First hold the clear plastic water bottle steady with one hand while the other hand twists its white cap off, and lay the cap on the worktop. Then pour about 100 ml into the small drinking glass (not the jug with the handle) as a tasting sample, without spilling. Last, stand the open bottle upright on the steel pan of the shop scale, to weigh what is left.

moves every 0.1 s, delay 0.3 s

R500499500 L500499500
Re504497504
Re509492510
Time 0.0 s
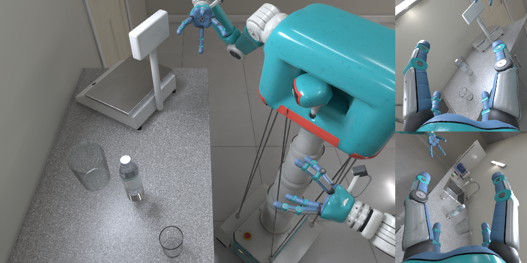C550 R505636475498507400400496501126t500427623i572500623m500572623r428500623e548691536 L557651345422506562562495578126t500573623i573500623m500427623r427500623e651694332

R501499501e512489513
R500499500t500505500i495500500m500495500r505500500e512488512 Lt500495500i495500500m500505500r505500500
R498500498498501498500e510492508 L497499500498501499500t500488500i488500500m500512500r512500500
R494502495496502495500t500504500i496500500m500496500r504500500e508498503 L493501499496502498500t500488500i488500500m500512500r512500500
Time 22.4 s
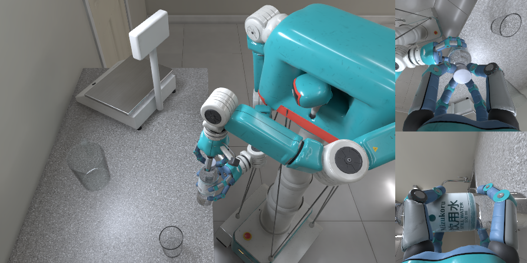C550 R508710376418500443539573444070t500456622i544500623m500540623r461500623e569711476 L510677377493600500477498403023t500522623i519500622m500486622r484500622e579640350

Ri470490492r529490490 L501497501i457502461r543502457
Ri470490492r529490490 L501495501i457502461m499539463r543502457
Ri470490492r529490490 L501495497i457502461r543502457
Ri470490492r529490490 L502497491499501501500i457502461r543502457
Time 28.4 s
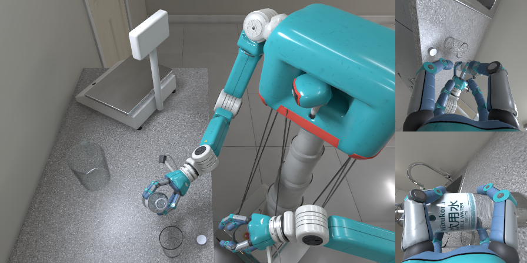C550 R467712363425519436526596499068t500457622i544500622m500539623r461500623e531707465 L520691330419557513462465414041t500528623i528500623m500473623r473500623e635670314

R501499498506500504500
R501499499505500504500
R502501499508500505500
R502503499512500507500
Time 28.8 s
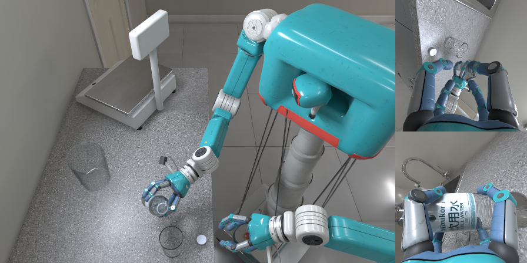C550 R467713362424521438521597507068t500457622i544500622m500539623r461500623e530706464 L520691330419557513462466414041t500528623i528500623m500473623r473500623e635670314

R501505502515500508500
R498506506515500509500
R497505507514500508500
R498502507514500508500
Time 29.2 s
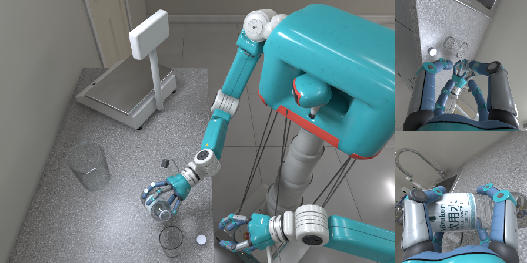C550 R468715361422523441513597522068t500457622i544500622m500539623r461500623e528705463 L520691330419557513462466414041t500528623i528500623m500473623r473500623e635670314

R499497505513500508500
R499493504512500507500
R500491503511500506500
R500492502510500505500
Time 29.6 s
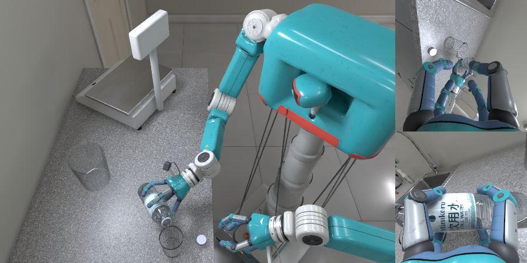C550 R466718364419526447501590543068t500457622i544500622m500539623r461500623e525704463 L520691330419557513462465414041t500528623i528500623m500473623r473500623e635670314

R500492502508500505500
R501491502507500505500
R501492501506500504500
R501493501505500503500
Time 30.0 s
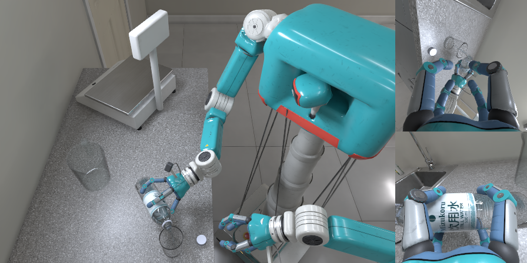C550 R465715365417527451493582557068t500457622i544500622m500539623r461500623e523703462 L520691330419557513462465414041t500528623i528500623m500473623r473500623e635670314

R501495501504500502500
R501495501503500502500
hold
hold
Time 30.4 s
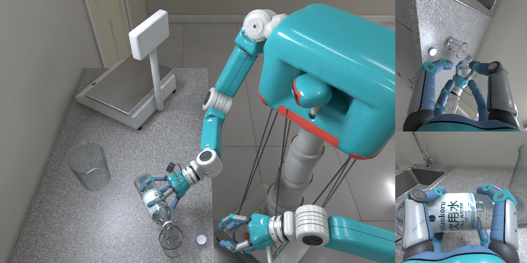C550 R465713365415526454489576564068t500457622i544500622m500539623r461500623e521702462 L520691330419557513462466414041t500528623i528500623m500473623r473500623e635670314

hold
hold
hold
hold
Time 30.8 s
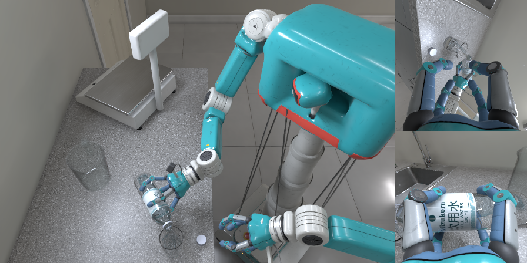C550 R465713365415526454488575565068t500457622i544500622m500539623r461500623e521702462 L520691330419557513462465414041t500528623i528500623m500473623r473500623e635670314

hold
hold
hold
hold
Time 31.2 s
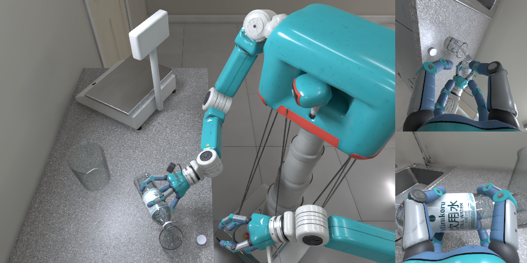C550 R465713365415526454488575565068t500457622i544500622m500539623r461500623e521702462 L520691330419557513462465414041t500528623i528500623m500473623r473500623e635670314

hold
hold
R501499501498500499500
R501501501496500497500e506502501
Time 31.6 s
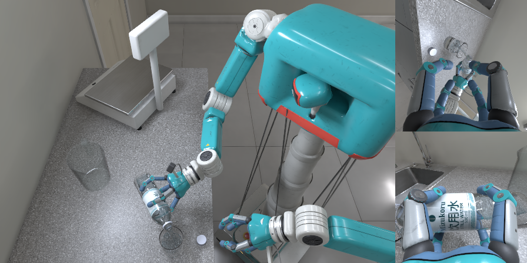C550 R465713365415526454488575565068t500457622i544500622m500539623r461500623e521702462 L520691330419557513462465414041t500528623i528500623m500473623r473500623e635670314

R501504500492500495500
R501506500489500494500
R502507499487500493500
R503505498485500491500
